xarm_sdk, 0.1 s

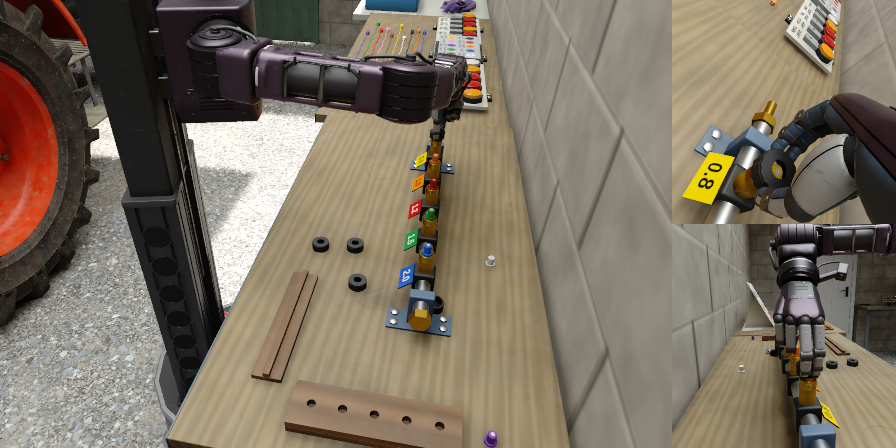R 519 40 970, 0 0 -100, 39 92 0, 29, tips 12 18 104, 20 60 105, 5 60 105, -8 35 49, -18 34 45. Base. Camera 189 -998 1495, 7 80 -60, 100 -9 0
arm.set_servo_cartesian([518.7, 39.9, 970.2, -179.9, -0.2, 157.3])
arm.set_gripper_position(301)
arm.move_thumb(12.5, 18.5, 104.5)
arm.move_index(19.7, 59.7, 105.0)
arm.move_middle(5.1, 59.5, 104.9)
arm.move_ring(-8.3, 35.2, 49.2)
arm.move_little(-18.3, 33.9, 44.6)
base.move(0.0, 0.0, 0.0)

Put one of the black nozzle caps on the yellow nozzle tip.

arm.set_servo_cartesian([518.8, 38.8, 959.7, -179.9, -0.1, 157.2])
arm.set_gripper_position(142)
arm.move_thumb(12.7, 25.1, 103.5)
arm.move_index(19.8, 56.4, 104.7)
arm.move_middle(5.1, 57.2, 104.6)
arm.move_ring(-8.4, 34.4, 49.8)
arm.move_little(-18.1, 33.9, 44.5)
base.move(-0.1, 0.1, 0.0)
